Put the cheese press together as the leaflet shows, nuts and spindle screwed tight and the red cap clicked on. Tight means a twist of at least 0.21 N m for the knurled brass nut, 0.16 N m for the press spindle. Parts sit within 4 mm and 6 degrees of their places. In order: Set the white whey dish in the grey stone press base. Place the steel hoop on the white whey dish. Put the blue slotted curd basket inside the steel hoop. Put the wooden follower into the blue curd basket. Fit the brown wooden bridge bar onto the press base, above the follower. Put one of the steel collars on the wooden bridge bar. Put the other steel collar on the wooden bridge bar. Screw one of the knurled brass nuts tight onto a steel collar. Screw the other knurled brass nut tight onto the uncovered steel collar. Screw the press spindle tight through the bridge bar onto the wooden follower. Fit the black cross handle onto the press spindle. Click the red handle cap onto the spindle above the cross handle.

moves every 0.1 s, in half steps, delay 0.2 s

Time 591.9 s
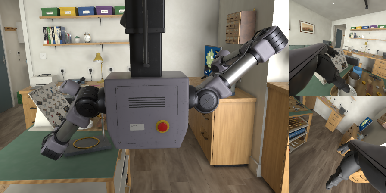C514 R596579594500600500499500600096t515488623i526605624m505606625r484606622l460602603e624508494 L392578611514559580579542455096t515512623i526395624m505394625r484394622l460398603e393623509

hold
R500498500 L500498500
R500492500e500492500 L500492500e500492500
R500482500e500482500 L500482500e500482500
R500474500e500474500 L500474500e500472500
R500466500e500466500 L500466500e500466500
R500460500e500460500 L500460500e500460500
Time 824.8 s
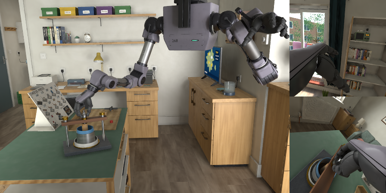C514 R415603571501600499404501471019t516532623i522565625m505567625r488542556l473539552e490568639 L593502454448559438455542578096t515512623i526395624m505394625r484394622l460398603e644548542

R495500503503616501500
R495500504503616501500
R497500504503618501500
R498500505502616499500
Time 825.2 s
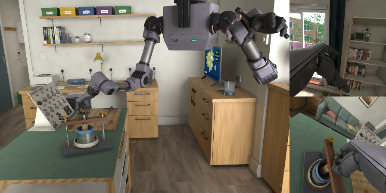C514 R414604570500600499409501542019t516531623i522564625m505566625r488543555l472540551e490564623 L593502454448559438455542578096t515512623i526395624m505394625r484394622l460398603e644548542

R498498505502608499500
R500498504502570499500
hold
Rt501529487
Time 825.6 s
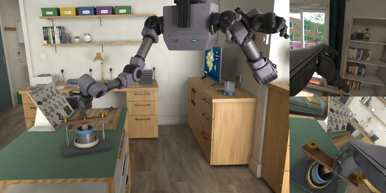C514 R414604570500600500468500595019t516531623i522564625m505566625r488543555l472540551e480551604 L593502454448559438455542578096t515512623i526395624m505394625r484394622l460398603e644548542

R502498504499500498500
hold
hold
R502498504500498500500t501523492i499490497m500489496
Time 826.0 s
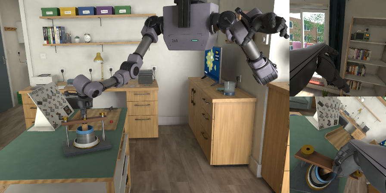C514 R413603571500600500480500598019t515531623i522564625m505566625r488543555l472540551e478547601 L593502454448559438455542578096t515512623i526395624m505394625r484394622l460398603e644548542

R502498504500496500500t500508498i500497499m500496499
R501500502499494498500t500499500i500501500m500501500
R503500501499486498500
R503500501499450498500i500501500m500501500
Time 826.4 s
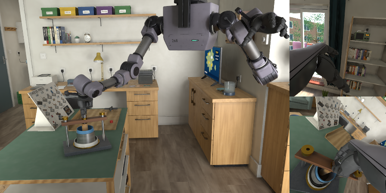C514 R414603571499600500479499598021t516529624i522564625m505566625r488543555l472540551e478548602 L593502454448559438455542579096t515512623i526395624m505394625r484394622l460398603e644548542

R504502498499410498500t500501500i500501500m500501500
R504504500500386500500t500498500i500503500m500503500
R503502501498384501500t499495500i501506500m500505500r500499503l500499502
R503500501498384501500t499493500m500503500r500499505l500499504
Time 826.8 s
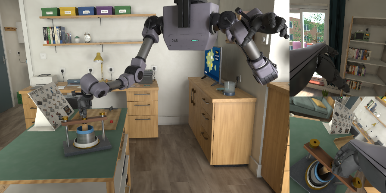C514 R414603571501600501441500581025t516527624i522567625m505568625r488543555l472540551e483555608 L593502454448559438455542579096t515512623i526395624m505394625r484394622l460398603e644548542

R501500502498382501500t499496500i500503500r500499505l500499504
R501500502498380501500r500499506l500499505
R501498502498380501500r500499505l500499504
R500496500497380499500r500499504l500499503
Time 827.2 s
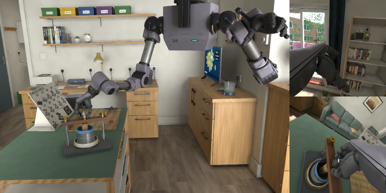C514 R415604571500600501401500514035t515521624i523572625m505571625r488542561l473539555e491566627 L593502454448559438455542579096t515512623i526395624m505394625r484394622l460398603e644547542

R501498502497382499500
R501496502497384499500l500500501
R501496502497384499500
R498496501497382499500
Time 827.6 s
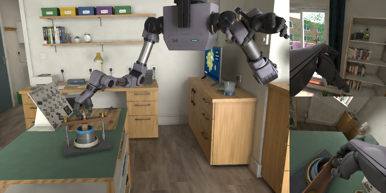C514 R415604572500600502429501429035t515521624i523572625m505571625r489540566l473537559e482565652 L593502454448559438455542579096t515512623i526395624m505394625r484394622l460398603e644547542

R498498501496384497500
R497496499496382497500
R497494499496380497500i500499500m500498500
R497494499496382497500t500504500i500496500m500495500
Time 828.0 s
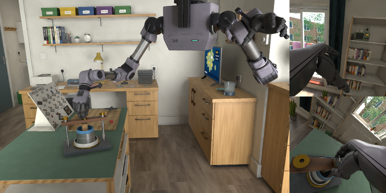C514 R415604572499600502493502400035t515521624i523572625m505571625r489540566l473538559e469558658 L593502454448559438455542579096t515512623i526395624m505394625r484394622l460398603e644548542

R497494499496390497500t500508500i499492500m500499500
R498494496498422496500t500510500i499491500m500500499
R501496497499464498500t501504499i500498499m500495498
Rt502513496i500494497m500490497r500500497l500500498
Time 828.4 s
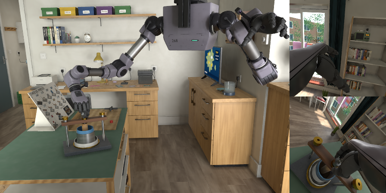C514 R414603572500600500568500427025t515529624i522567626m505570625r489540566l473538559e457548638 L593502454448559438454542578096t515512623i526395624m505394625r484394622l460398603e644548542

R498500501500508500500t503523491i499489496m500486495
R498500501500548500500t502517494i499492498m500490497r500500497l500500497
R500500500500590500500t501518494i499490498m500488496r500500497
R502500499500614500500t501521493i499487497m500486496l500500498
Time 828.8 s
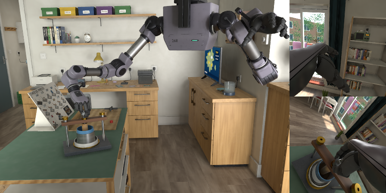C514 R414604572500600500567500426020t516531623i522566624m505567624r489540563l473538558e457548637 L593502454448559438455542579096t515512623i526395624m505394625r484394622l460398603e644548542

R502500499498618501500t502524491i499486496m500484494r500500497l500500498
R500500500499620503500t502527488i499485495m500483493r500501497l500500498
R499500498499618503500l500501498
R499500498499616503500r500501498l500501498
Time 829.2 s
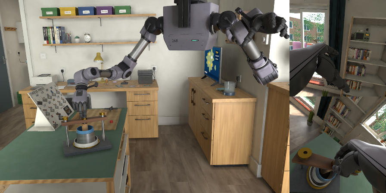C514 R415604572501600501496501400019t516532623i522565625m505567625r489540559l473538555e464555656 L593502454448559438455542579096t515512623i526395624m505394625r484394622l460398603e644547542

R497500499499616503500r500501498l500501498
R497500499501618502500
R497500499501618502500
R496500500504618503500m500483493r500501499l500501499
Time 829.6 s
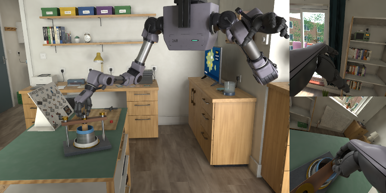C514 R415604571501600499424500435019t516531623i522565625m505567625r488542556l473539552e481564653 L593502454448559438455542578096t515512623i526395624m505394625r484394622l460398603e644548542

R496500502504616503500
R496500502503618501500
R496500502501616502500
R496500502503620501500
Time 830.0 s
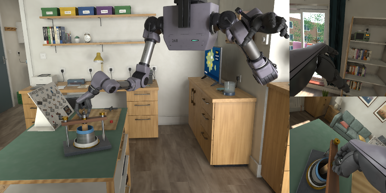C514 R415604570501600499402501521019t516531623i522565625m505566625r488543555l472540551e491566628 L593502454448559438455542578096t515512623i526395624m505394625r484394622l460398603e644548542

R497500504503618501500
R497500504502618499500
R498500505502610499500
R500498504502572499500
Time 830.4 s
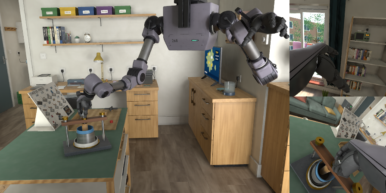C514 R414604570500600500441500581019t515531623i522564624m505566624r488543555l472540551e486558612 L593502454448559438455542578096t515512623i526395624m505394625r484394622l460398603e644548542

Rt501528488i499488496
R502498504500504500500
hold
hold
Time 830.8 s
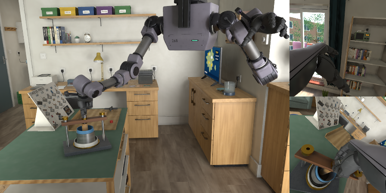C514 R414604571500600500480500598019t515530623i522564624m505566625r488543555l472540551e478547601 L593502454448559438455542578096t515512623i526395624m505394625r484394622l460398603e644548542

Rt501522492i499491497m500488495
R501500502500496500500t500508498i500497499m500496499
R501500502500494500500t500499500i500501500m500501500
R503500501500486500500
R503500501499452498500i500501500m500501500
R502502499499414498500t500501500i500501500m500501500
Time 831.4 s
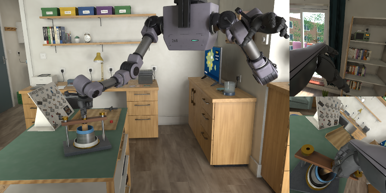C514 R414604571500600500479500598022t515528623i522565625m505566625r488543555l472540551e478548602 L593502454448559438455542579096t515512623i526395624m505394625r484394622l460398603e644548542

R504502500500392500500t500498500i500503500m500503500
R504502500498388501500t499494500i500505500m500505500r500499503l500499502
R503500501498386501500t499493500i500505500m500503500r500497506l500499504
R501500502498386501500t500496500r500498507l500499505
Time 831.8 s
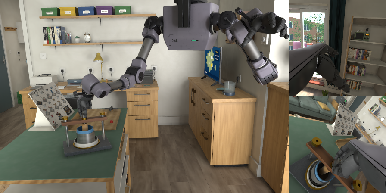C514 R414604571501600501428500570027t515526624i522568625m505569625r488543555l472540551e488561616 L593502454448559438455542579096t515512623i526395624m505394625r484394622l460398603e644548542

R501498502498388501500t500499501r500499506l500499505
R501498502498386501500i500500501r500500504l500499504
R501498502498386501500r500500503
R501498502498388501500
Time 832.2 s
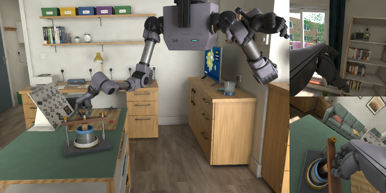C514 R415604571501600501400501498035t515521624i523572625m505571625r489540564l473538557e490567636 L593502454448559438455542579096t515512623i526395624m505394625r484394622l460398603e644547542

R501496502498388501500l500500501
R501496502497388499500
R500496500496388497500
R498496501496388497500t500502500i500497500m500499501
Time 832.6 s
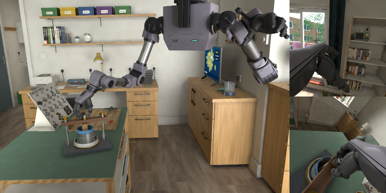C514 R415604572500600502424501435035t515521625i523572626m505571625r489540566l473538559e483566650 L593502454448559438455542579096t515512623i526395624m505394625r484394622l460398603e644547542

R496496502496386497500t500506500i499494500m500495501
R496496502495396498500t500509500i499494500m500492500
R500496500495428498500t500505500i500498500m500499500
R501498502497464499500t500505500m500501499
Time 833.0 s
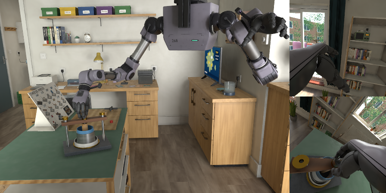C514 R415604572500600502492502400031t515524625i522570626m505570626r489540566l473538560e467557657 L593502454448559438455542579096t515512623i526395624m505394625r484394622l460398603e644548542

Rt501505498i499493498m500495498
R500498500500508500500t502518494i499486496m500487496r500500498l500500498
R499500498500544500500t503523491i499484495m500484494r500500497
R500500500500580500500t503525490i499484495m500484494r500500497l500500497
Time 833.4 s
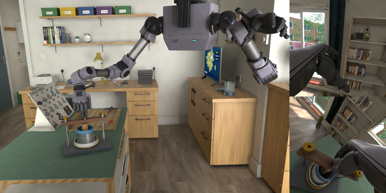C514 R415604572500600500525500403023t515530624i522568626m505569626r489540566l473538560e462553653 L593502454448559438455542579096t515512623i526395624m505394625r484394622l460398603e644548542

R502498499500602500500t503529488i499483494m500484493r500500497
R501498497501606502500t503531486i498481493m500482492r500500497l500500498
R501498497499608503500r500500497l500500498
R499498498499608503500i499482494r500501497l500500498
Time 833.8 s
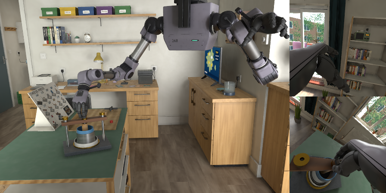C514 R415604572501600500479501402019t515532624i522566625m505567625r489541562l473538556e469558658 L593502454448559438455542579096t515512623i526395624m505394625r484394622l460398603e644548542

R497498499501604502500r500501497l500501498
R497498499503606501500t504530487r500501497l500501498
R497498499504606503500
R497498499502608504500t503528488i499483495m500483493r500501499l500501498
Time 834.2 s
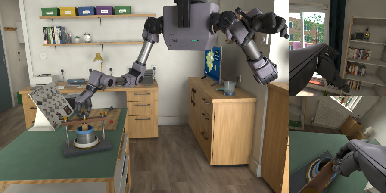C514 R415604571501600499413501450019t515532624i522566625m505567625r488542558l473538554e487567645 L593502454448559438455542578096t515512623i526395624m505394625r484394622l460398603e644548542

R496498500501604502500
R496498500501604502500t503524490i499486495m500486494r500501499
R496498502503586501500t503519494i499489497m500488496l500501499
R499498503503570501500t506523492m500488495
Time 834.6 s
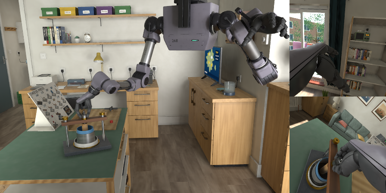C514 R415604570500600499401501514019t514531624i522565626m505566625r488542556l472539552e491567630 L593502454448559438455542578096t515512623i526395624m505394625r484394622l460398603e644548542

R499498503502562499500t508526490i499488496m500486494
R499498503502556499500t509527490
R498498501500538500500m500489496
Rt511527490i499487496
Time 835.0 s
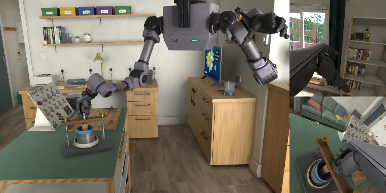C514 R414604571500600500422500563019t510530624i522565625m505565625r488543555l472540551e488561616 L593502454448559438455542578096t515512623i526395624m505394625r484394622l460398603e644548542

hold
Rt512526490
R500498500500504500500
R498498501500518500500t513525491i499488496
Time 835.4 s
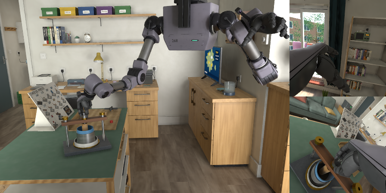C514 R414604571500600500433500575019t509530624i522564625m505565625r488543555l472540551e486559613 L593502454448559438455542579096t515512623i526395624m505394625r484394622l460398603e644548542

R498498501500532500500
R498498501500526500500
hold
Rt513525491m500490496
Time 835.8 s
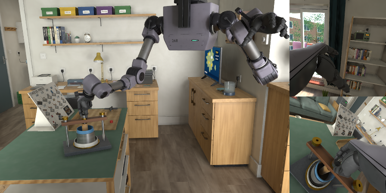C514 R414604571499600500444500583019t511530624i522564625m505564625r488543555l472540551e485557610 L593502454448559438455542579096t515512623i526395624m505394625r484394622l460398603e644548542

R496498497500502500500
hold
hold
Rt509519494i499490497m500494498
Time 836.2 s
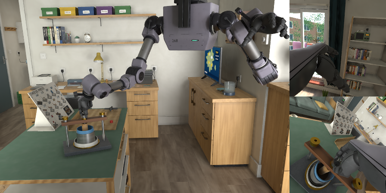C514 R415604571500600501446499584019t512529624i522565625m505563625r488543555l472540551e484556609 L593502454448559438455542579096t515512623i526395624m505394625r484394622l460398603e644548542

Rt503506498i500497499m500498499
Rt500499500i500501500m500501500
hold
Rt501500500i500501500m500501500
Rt501500500i500501500
Rt501498500i500503500m500502500
Rt501494500i501506500m500506500r500499503l500499502
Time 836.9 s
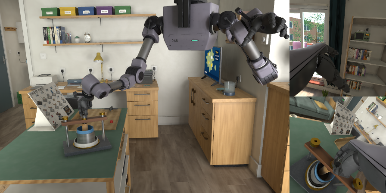C514 R414604571500600501446499584024t512527624i522567626m505566625r488543555l472540551e484556609 L593502454448559438455542579096t515512623i526395624m505394625r484394622l460398603e644548542

Rt502493500m500508500r500497506l501498505
Rt502496500i500502500m500505500r500498507l501497506
Rt502499500m500501500r500499506l500499505
Rt501501500r500500504l500500504
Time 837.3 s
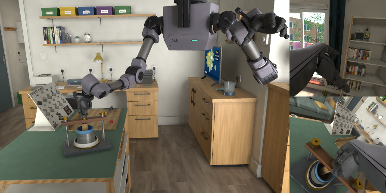C514 R414604571500600500446499584036t513521624i523573626m505573625r489541560l473538554e484556609 L593502454448559438455542579096t515512623i526395624m505394625r484394622l460398603e644548542

Rr500500503
hold
hold
R501476502497500504500
R501450502495500509500
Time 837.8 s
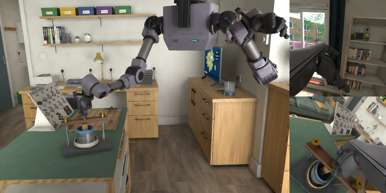C514 R414604571500600500446499584036t515521624i523572626m505572625r489540566l473538559e484556609 L593502454448559438455542579096t515512623i526395624m505394625r484394622l460398603e644548542

R502422508493500517500
R503416519492500520500
R499442552491500522500
R493480581491500522500
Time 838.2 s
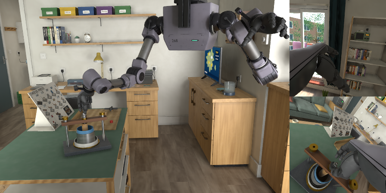C514 R414595571493600497446499584035t515521624i523572626m505572625r489540566l473538559e485558611 L593502454448559438455542579096t515512623i526395624m505394625r484394622l460398603e644548542

R491520600493500521500
R493540599493500521500
R493552595491500522500
R494558588491500522500
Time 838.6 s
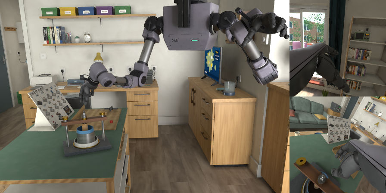C514 R412589585478597491446496584035t515521624i523572626m505572625r489540566l473538559e488565628 L593502454448559438455542579096t515512623i526395624m505394625r484394622l460398603e644547542

R495558563491500518500
R499552534494500514500
R499532512
hold
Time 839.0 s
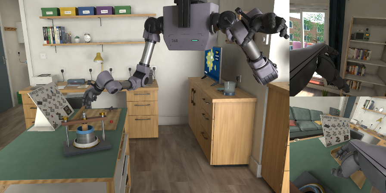C514 R410600602465592485447494585035t515521624i523572626m505572625r489540566l473538559e492569650 L593502454448559438455542579096t515512623i526395624m505394625r484394622l460398603e644547542

R500500500
R500500500
B500501499
B492506491
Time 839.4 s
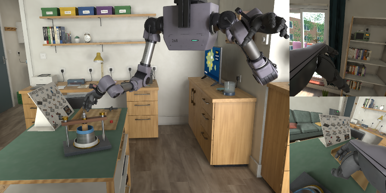C514 R410604603461591483447493585035t515521624i523572626m505572625r489540566l473538559e494569653 L593502454448559438455542579096t515512623i526395624m505394625r484394622l460398603e644548542

B480514478
B467523465
B462527459
B465525462
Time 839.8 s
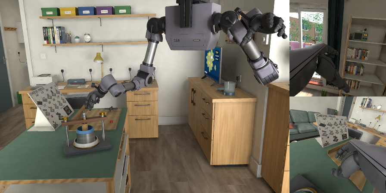C514 R414604612461591485451493587035t515521624i523572626m505572625r489540566l473538559e498569656 L592502455446559440458542580096t515512623i526395624m505394625r484394622l460398603e645548542

B476517474
hold
hold
hold
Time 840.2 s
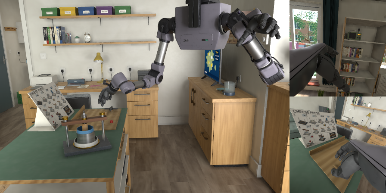C514 R428604633460591488459493591035t515521624i523572626m505572625r489540566l473538559e516569670 L590503461440559446465542584096t515512623i526395624m505394625r484394622l460398603e651548541

hold
hold
hold
R501506529505498502500t500497500i500503500m500503500
